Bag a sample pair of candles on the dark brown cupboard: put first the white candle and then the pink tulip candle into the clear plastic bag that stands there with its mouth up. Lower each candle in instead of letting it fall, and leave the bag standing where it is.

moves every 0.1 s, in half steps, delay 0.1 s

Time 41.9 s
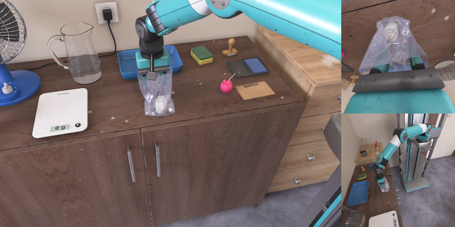C544 R485636429500600500402500478048e528545380

R500412500500502500500
R500426500500508500500
R506444501501514502497
R524460507501520502500
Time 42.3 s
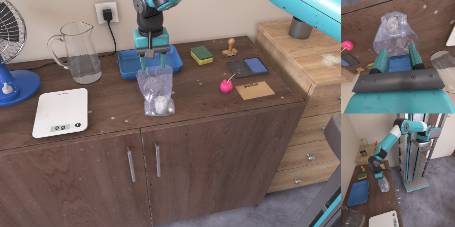C544 R485619429500600500402500482048e530531379

R545468514501526502500
R571474524503532503497
R589478530503536503493
R601480531503538503500
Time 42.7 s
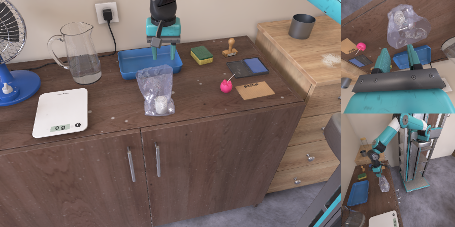C544 R496613433498600503400498502038e535522379

R598484531503538503497
R602488533505540503500
R606496535505540503497
R605504533503536503500
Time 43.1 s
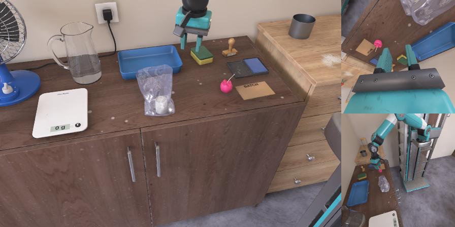C544 R517610439496600506405495530032e547513383

R609512535503534503496
R609524535503534503500
R603540534504534502500
R587562530504536502500
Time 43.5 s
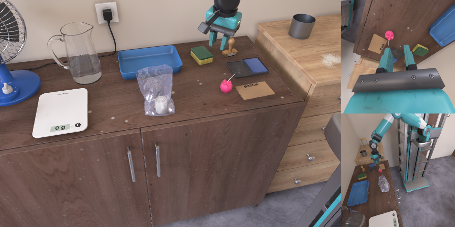C544 R539614447496600509415492552028e559511387

R569578524505538503500
R544586516504534505500
R523582509503528503497
R507560505501518502497
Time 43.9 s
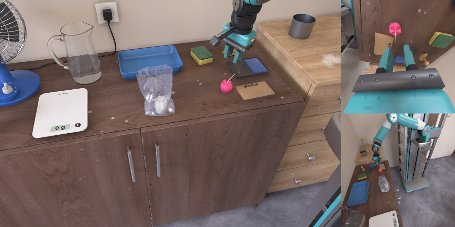C544 R552630451496599512431488572026e567520394

R501540502503510500500
R500516500503504500500
hold
hold
